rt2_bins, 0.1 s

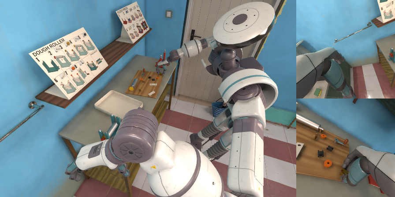R 392 -695 840, 0 0 -100, 87 -50 0, 22, tips 21 37 153, 34 80 154, 9 79 155. L 656 565 1295, 0 0 -100, -100 0 0, 119, tips 21 14 152, 30 -130 154, 6 -130 154. Base. Camera 516 785 1796, 1 -75 -67, -100 -1 0

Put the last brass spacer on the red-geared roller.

0 128 128 128 128 128 128 223 128 129 128 128 127 128 128 127 128 128 128 128 128 128 128 0 128 128 128 128 128 128 128 128 128 128 128 128
